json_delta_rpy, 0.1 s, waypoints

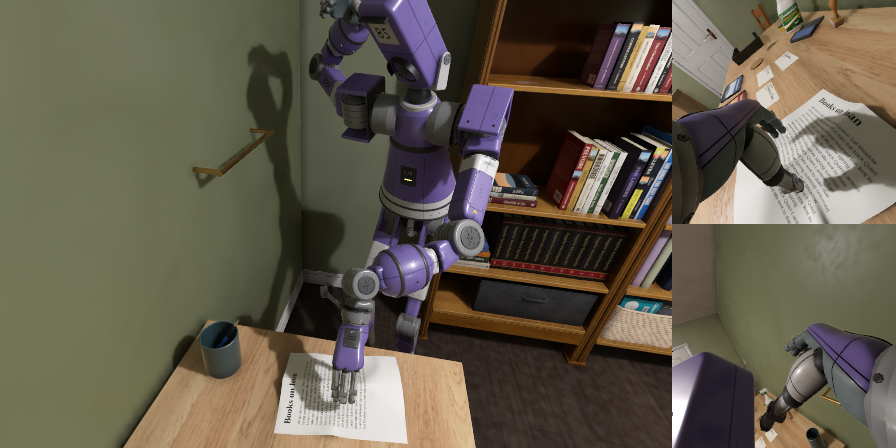R 172 -176 759, 74 58 -34, 67 -64 37, 96, tips 15 -12 123, 21 106 124, 4 106 125, -13 107 122. L 620 91 50, 0 0 -100, -94 -34 0, 75, tips 15 -2 125, 21 -92 126, 4 -92 126, -13 -92 122. Camera 1082 309 752, -76 -41 -51, -50 87 4

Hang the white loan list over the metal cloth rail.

{"right": {"position": {"x": 0.1, "y": 0.1, "z": -0.1}, "rotation": {"roll": 0.0, "pitch": 0.1, "yaw": -0.1}, "thumb": {"thumb_x": 0.0, "thumb_y": 0.1, "thumb_z": 0.0}, "ring": {"ring_x": 0.0, "ring_y": -0.1, "ring_z": 0.0}}, "left": {"position": {"x": -0.4, "y": -0.2, "z": -0.1}, "rotation": {"roll": 0.0, "pitch": 0.0, "yaw": -0.2}, "grip": 0.79, "thumb": {"thumb_x": 0.1, "thumb_y": -0.2, "thumb_z": -0.1}, "index": {"index_x": -0.1, "index_y": 0.2, "index_z": -0.1}, "middle": {"middle_x": 0.1, "middle_y": 0.1, "middle_z": 0.0}, "ring": {"ring_x": 0.1, "ring_y": 0.0, "ring_z": -0.1}}}
